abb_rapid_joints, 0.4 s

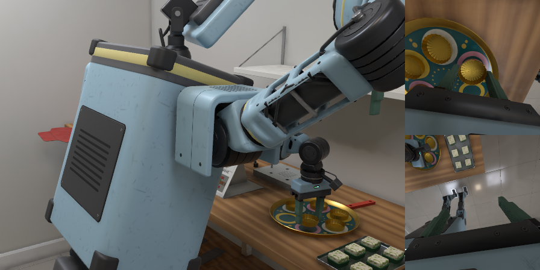R joints 16 121 40 121 -44 100 -133, 290 -320 441, 0 0 -100, 0 -100 0, 110. L joints 95 -4 -96 65 80 -80 -31, 490 -72 38, 0 0 -100, -98 20 0, 59. Torso joints 467. Base. Camera -460 -874 603, 55 79 -25, 82 -57 2
T_ROB_R: MoveAbsJ [16.3,121.3,39.8,121.0,-43.9,99.9,-132.6], vmax, fine, tool0;
T_ROB_R: g_MoveTo 110.0;
T_ROB_L: MoveAbsJ [95.2,-3.5,-96.3,65.2,80.2,-79.7,-31.1], vmax, fine, tool0;
T_ROB_L: g_MoveTo 59.1;
Set_torso [467.2];
Set_base [0.0,0.0,0.0];

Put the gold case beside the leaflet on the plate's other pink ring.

T_ROB_L: MoveAbsJ [93.7,-4.0,-96.9,63.6,79.2,-78.5,-31.8], vmax, fine, tool0;
T_ROB_L: g_MoveTo 58.5;
